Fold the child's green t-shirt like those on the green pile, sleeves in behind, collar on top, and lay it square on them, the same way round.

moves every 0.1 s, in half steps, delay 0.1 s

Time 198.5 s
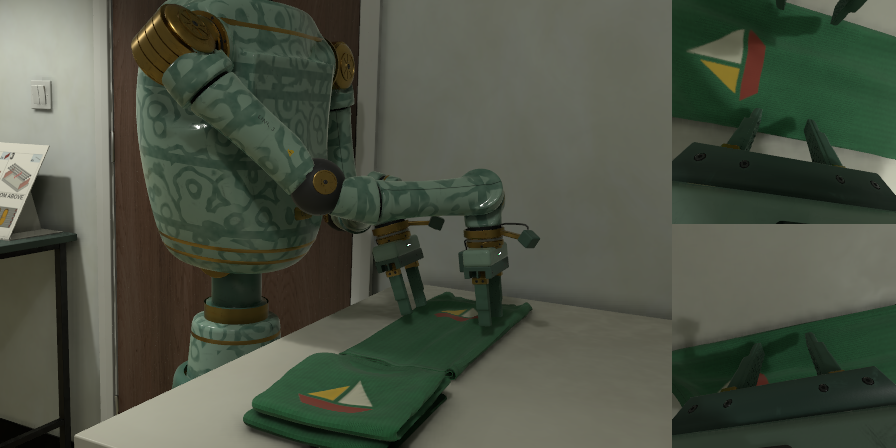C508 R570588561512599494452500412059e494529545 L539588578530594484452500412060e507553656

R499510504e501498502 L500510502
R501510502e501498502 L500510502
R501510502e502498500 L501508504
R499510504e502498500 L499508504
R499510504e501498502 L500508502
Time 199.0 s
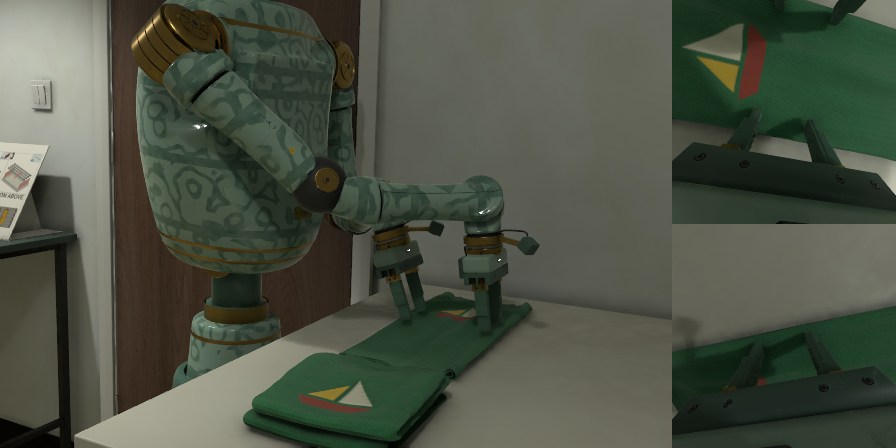C508 R571591561512599494452500412059e495528546 L539591578530594484452500412060e508553657

R500508502e501498502 L500508502
R500510502e502496500 L500508502498500500500
R500508502e502496499 L500508502
hold
hold
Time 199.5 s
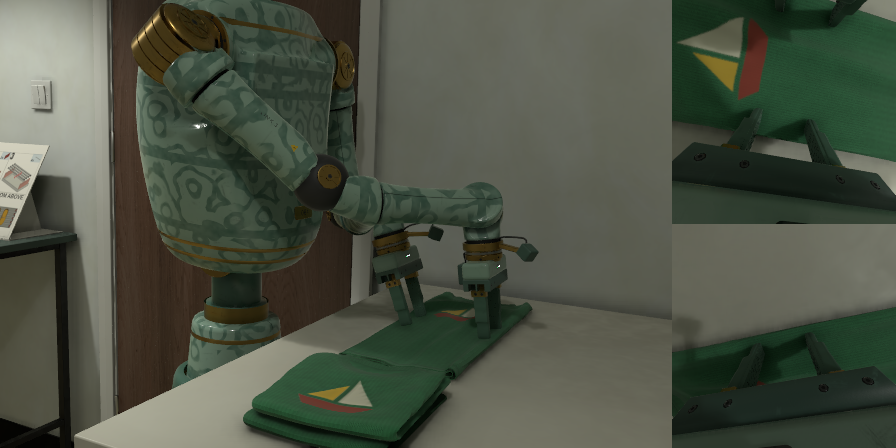C508 R571594562512599494452500412059e495527546 L539593579530594483452500412060e509552659

hold
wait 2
R500502500
R500504500 L500502500
R502504500 L500504498
R500504500 L502506499
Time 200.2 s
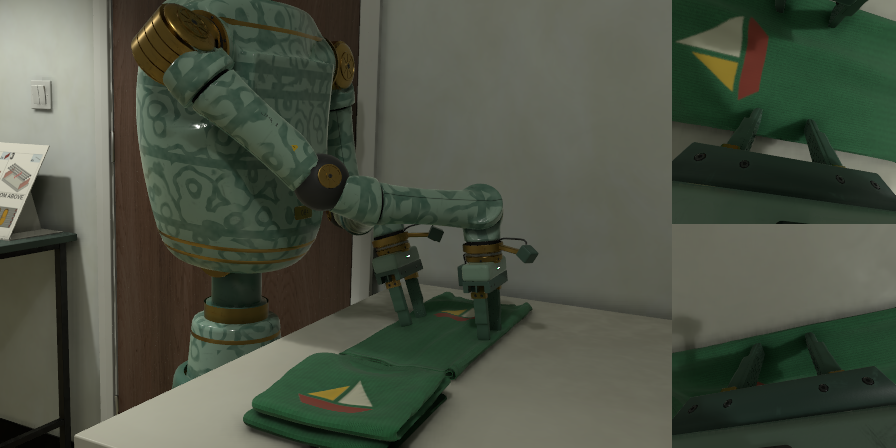C508 R571594562512599494452500412059e496527547 L539593579530594483452500412060e509552658

R500506500
L500504500
R500504500 L500506500
hold
R500506500
hold
R500504500500500500494 L502506500500500500493
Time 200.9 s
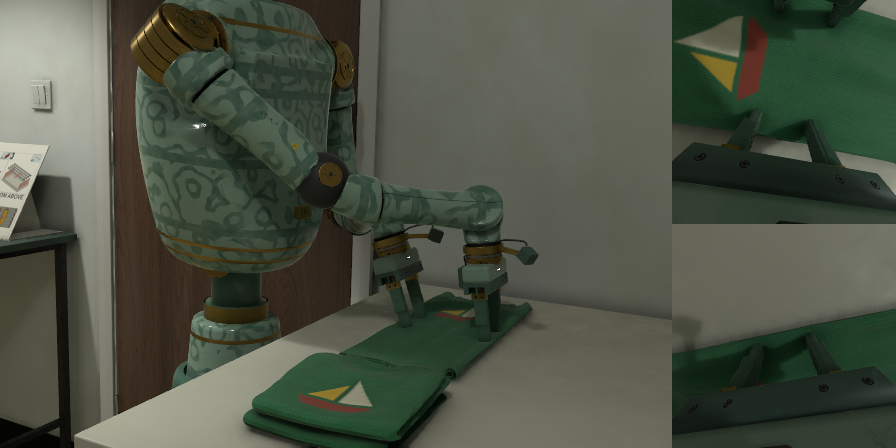C508 R571595562512599494452500412059e496527547 L539594579530594483452500412060e509552658

hold
hold
R500506498 L500506500
R500506498500500500495 L500506500502500500495
hold
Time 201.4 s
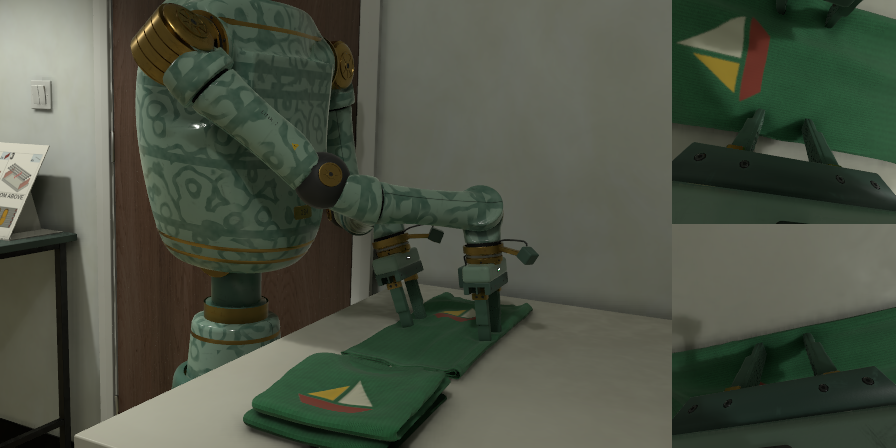C508 R571595562512599494452500412048e496526547 L539594579530594483452500412048e509552658

hold
hold
R498506500500500500494 L500506500500500500494
hold
hold
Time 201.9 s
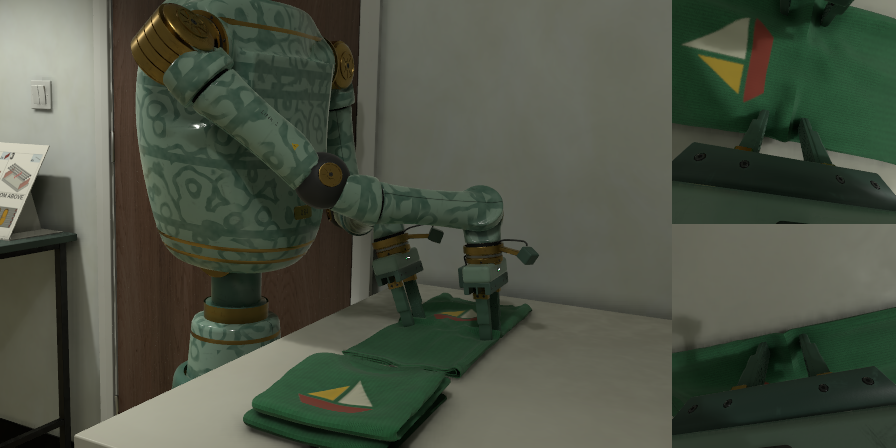C508 R571595562512599494452500412042e496527547 L539594578531594483452500412042e509552658

L501506502
R498506500500500500494 L501506502500500500494
hold
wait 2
R500506500500500500495 L500506500501500502495
hold
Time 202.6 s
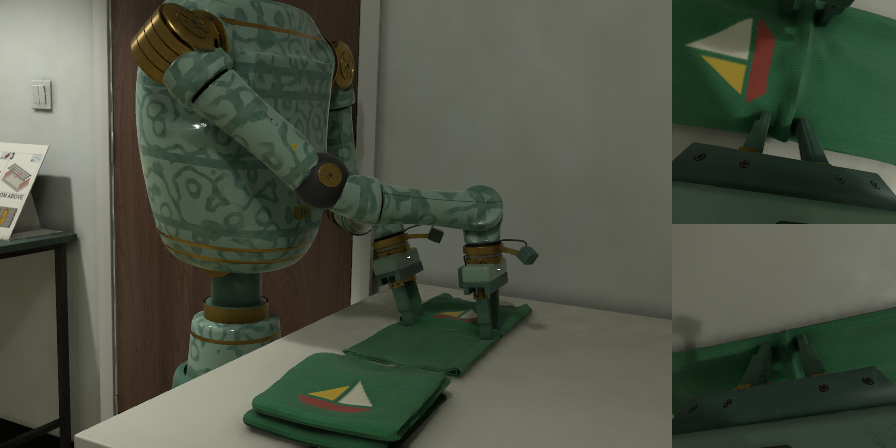C508 R571595562513599494452500412032e496527547 L539594579531594483452500412032e509552658

hold
L500506500500500500500
R498506500500500500494 L500506500500500500494
hold
hold
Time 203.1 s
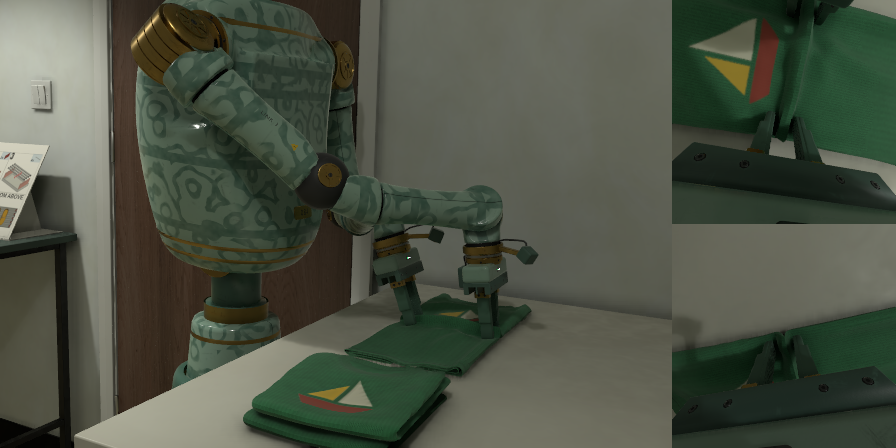C508 R571595562513599493452500412026e496527547 L539594578530594483452500412026e509552658

hold
R499506498500500502494 L500506502500500500494
hold
L500508500
hold
R498506500500500500494 L500506502502500500494
